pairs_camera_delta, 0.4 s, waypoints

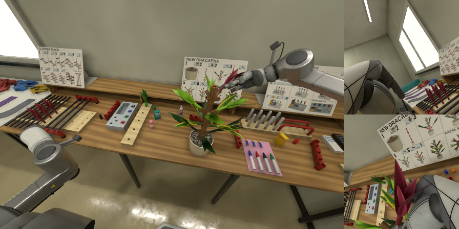R 223 -120 553, -93 37 8, 4 -13 99, 14, tips 15 30 134, 16 72 136, 7 47 76, -11 43 69. L -554 89 565, -55 17 82, 63 73 27, 14, tips 15 -29 134, 17 -72 135, 7 -47 80, -11 -44 71. Base. Camera 713, 0 -73 -69

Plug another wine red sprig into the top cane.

R: position x=+14 y=-2 z=-1 grip=+1 thumb thumb_x=+0 thumb_y=+0 thumb_z=+0 index index_x=+0 index_y=-1 index_z=+0 middle middle_x=+0 middle_y=+0 middle_z=+3 ring ring_x=+0 ring_y=+0 ring_z=+1 | L: position x=+0 y=+0 z=+0 grip=-1 thumb thumb_x=+0 thumb_y=+0 thumb_z=+0 index index_x=+0 index_y=+0 index_z=+0 middle middle_x=+0 middle_y=+0 middle_z=+0 ring ring_x=+0 ring_y=+1 ring_z=+0 | base forward=+0 left=+0 turn_left=+0.0
